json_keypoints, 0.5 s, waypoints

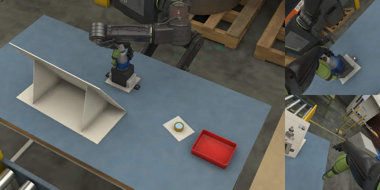R 581 -180 1191, 0 0 -100, 100 0 0, 96, tips 15 -12 123, 21 106 124, 4 106 125, -13 107 122, -28 104 102. L 388 237 977, 1 0 -100, 100 3 1, 63, tips 15 -8 124, 24 -86 125, 6 -85 125, -10 -41 66, -22 -39 60. Base. Camera 1202 1122 2069, -50 -46 -73, -70 71 2
{"right": {"points": [581.3, -180.2, 1311.5, 523.0, -180.0, 1191.6, 639.0, -180.2, 1191.3], "thumb": [14.9, -12.0, 123.1], "index": [21.1, 105.6, 124.2], "middle": [3.9, 106.3, 125.3], "ring": [-12.5, 106.7, 121.6], "little": [-28.2, 104.3, 102.2]}, "left": {"points": [387.2, 237.6, 1096.8, 429.5, 238.2, 977.1, 346.4, 236.0, 976.6], "thumb": [14.8, -7.6, 124.4], "index": [23.9, -86.2, 125.2], "middle": [5.9, -85.3, 125.4], "ring": [-10.1, -40.5, 66.0], "little": [-21.5, -38.8, 59.6]}, "base": [0.0, 0.0, 0.000]}

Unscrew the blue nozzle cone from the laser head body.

{"right": {"points": [581.0, -179.0, 1311.7, 522.8, -179.0, 1191.8, 638.8, -179.1, 1191.6]}, "left": {"points": [387.3, 237.8, 1097.1, 424.8, 238.9, 977.4, 351.7, 236.6, 976.8], "thumb": [14.8, -12.6, 124.4], "index": [23.9, -81.2, 125.2], "middle": [5.9, -80.3, 125.4], "ring": [-10.1, -40.6, 66.2], "little": [-21.3, -38.8, 59.6]}, "base": [-0.1, -0.1, 0.000]}
